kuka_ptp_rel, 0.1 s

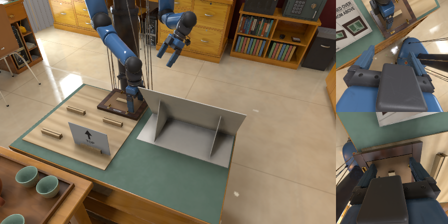R joints -19 18 62 0 -80 -33, 511 -67 43, 1 0 -100, 79 -62 1, 94. L joints 3 -5 117 35 -103 -70, 416 108 222, 11 -55 -83, -98 -20 0, 94. Torso joints 787. Base. Camera 1388 -208 772, -70 26 -66, 30 95 5

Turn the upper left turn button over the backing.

R: PTP_REL {A1 -0.29, A2 -0.16, A3 1.49, A4 -0.01, A5 -1.34, A6 0.29}
